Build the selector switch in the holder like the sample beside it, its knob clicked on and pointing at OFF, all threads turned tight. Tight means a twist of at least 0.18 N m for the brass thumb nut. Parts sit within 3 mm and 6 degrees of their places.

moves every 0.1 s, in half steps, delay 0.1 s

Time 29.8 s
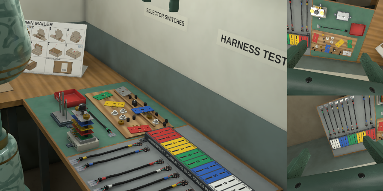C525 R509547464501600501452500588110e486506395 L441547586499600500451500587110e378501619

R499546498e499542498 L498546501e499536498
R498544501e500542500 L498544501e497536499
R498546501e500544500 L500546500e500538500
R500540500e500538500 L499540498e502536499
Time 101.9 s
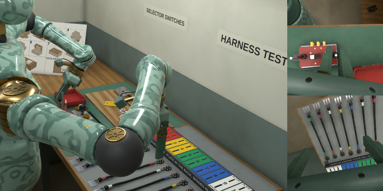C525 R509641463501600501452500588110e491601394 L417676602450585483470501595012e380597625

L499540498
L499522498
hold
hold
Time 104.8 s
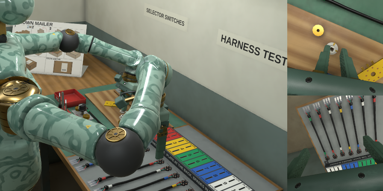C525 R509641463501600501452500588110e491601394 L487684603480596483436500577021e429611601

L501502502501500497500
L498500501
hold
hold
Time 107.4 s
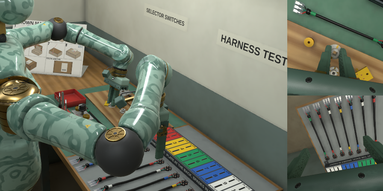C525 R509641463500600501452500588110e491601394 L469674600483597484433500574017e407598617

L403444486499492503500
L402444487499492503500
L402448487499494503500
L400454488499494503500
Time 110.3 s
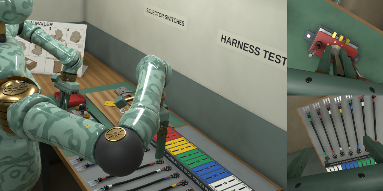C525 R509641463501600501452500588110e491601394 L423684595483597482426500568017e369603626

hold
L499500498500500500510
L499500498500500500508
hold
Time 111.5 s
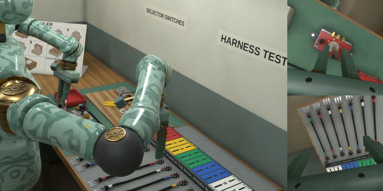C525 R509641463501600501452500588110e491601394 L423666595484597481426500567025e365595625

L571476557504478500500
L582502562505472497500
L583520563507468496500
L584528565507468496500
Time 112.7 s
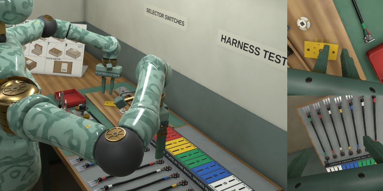C525 R509641463501600501452500588110e491601394 L470680633497599487401499511025e408605617

L526518522503494498500
L507508507
hold
hold
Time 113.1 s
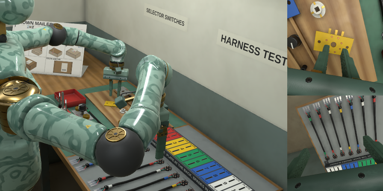C525 R509641463501600501452500588110e491601394 L475683636498599488400499507025e412608615

L502514499502500499540
L504528500502500499540
L503536498502500499540
L502534499502498499540
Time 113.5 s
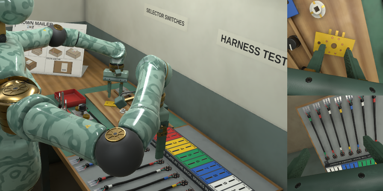C525 R509641463501600501452500588110e491601394 L476687636499599489400500507064e413611614

L499532498501498497540
L499528498499500498514
L499518498500500500500
hold
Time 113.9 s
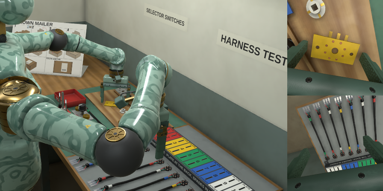C525 R509641463501600501452500588110e491601394 L475694636500599489400500506108e414614613

hold
hold
L500500500500500500474
hold
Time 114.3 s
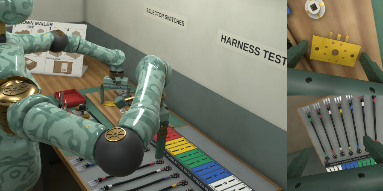C525 R509641463501600501452500588110e491601394 L476694636500599490400500506096e414614613

hold
hold
L496486498500502500500
L492458495
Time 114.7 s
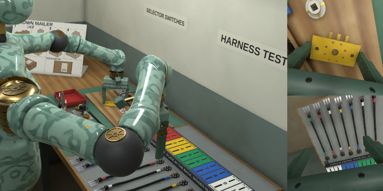C525 R509641463500600501452500588110e491601394 L476693636500599490400500507093e414614613

L479436485500510500500
L451432465500524500500
L429438448498536501500
L419442440498542501500
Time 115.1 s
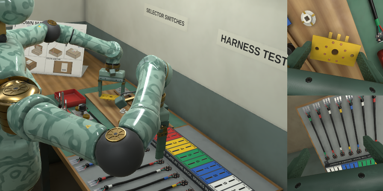C525 R509641463500600501452500588110e491601394 L467680629499600491402501522093e401603621

L416444439499544503500
L418446438499544503500
L418446438497544502500
L419446440497544502500
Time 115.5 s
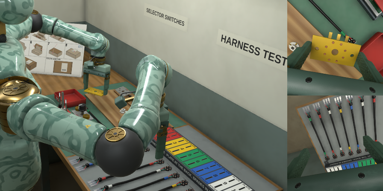C525 R509641463500600501452500588110e491601394 L451669617496600492414500551093e383597625

L418448438499544503500
L417452437499544503500
L414460436498542504500
L414474436497540502500
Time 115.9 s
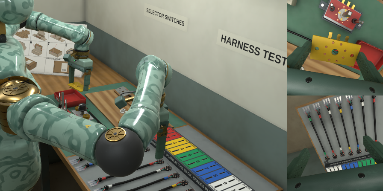C525 R509641463500600501452500588110e491601394 L434659604493600494433500575093e368595626

L424492444498532501500
L447510461499520503500
L472516478
L489510490498502501500
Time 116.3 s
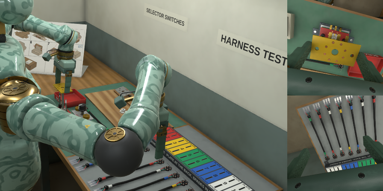C525 R508641463501600501452500588110e491601394 L422660595491599495446499584093e361597625

hold
L500498500
hold
L503502501
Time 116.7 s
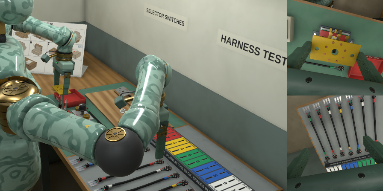C525 R508641463501600501452500588110e491601394 L422660595491599494446500584093e360597625

L507508503
L507516503
L504524502
L500528500499500498500e506502501
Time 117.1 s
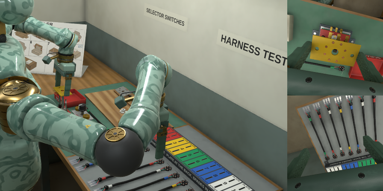C525 R509641463501600501452500588110e491601394 L423664595491599494446500584093e362598625

L500526500
L500524500
L497524499
L499522498
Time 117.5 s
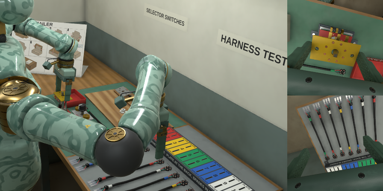C525 R509641463501600501452500588110e491601394 L423669595491599494446501584093e362599626

L499522498
L500516500
L500508500
hold
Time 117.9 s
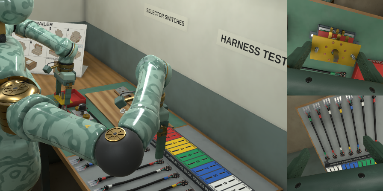C525 R508641463501600501452500588110e491601394 L423672595492599494446501584093e363600626

hold
L498500501
L498494501
L498492501
L498492501
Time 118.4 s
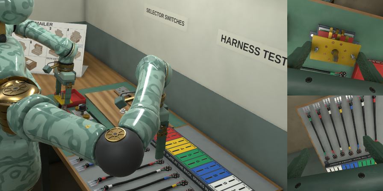C525 R509641463500600501452500588110e491601394 L423672596492599494446501584093e362600626

hold
L500502500
L499508498
L499510498
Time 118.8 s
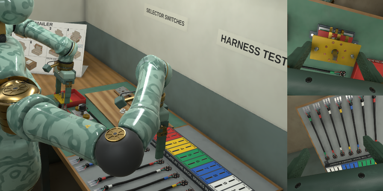C525 R509641463501600501452500588110e491601394 L423671596492599494446501584093e363600626

L499506498
L500504500
hold
hold
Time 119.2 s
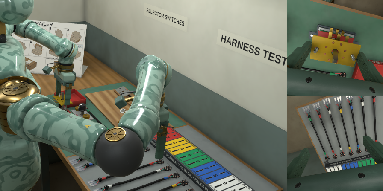C525 R509641463501600501452500588110e491601394 L423673596492599494446501584093e363601626

hold
L499518498
L499536498502502499500
L499542498
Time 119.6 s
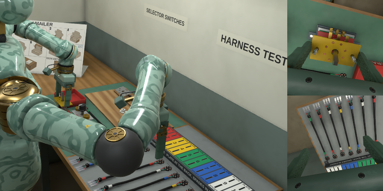C525 R509641463501600501452500588110e491601394 L423677595491599494447500585093e364602626

L498534501
L497520499
hold
hold
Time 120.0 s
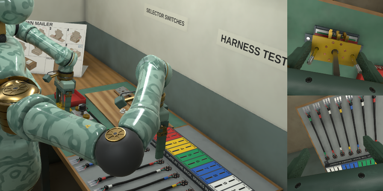C525 R509641463501600501452500588110e491601394 L423682595492600495447500585093e365604626

hold
L499498498500500500511
hold
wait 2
L500486500
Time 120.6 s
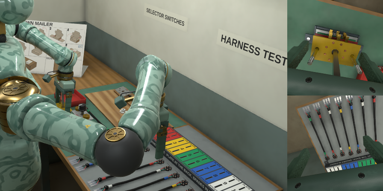C525 R509641463501600501452500588110e491601394 L423681595492600495447500585104e365603626

L499460503
L498430501
L500408500
L519416500499514503500
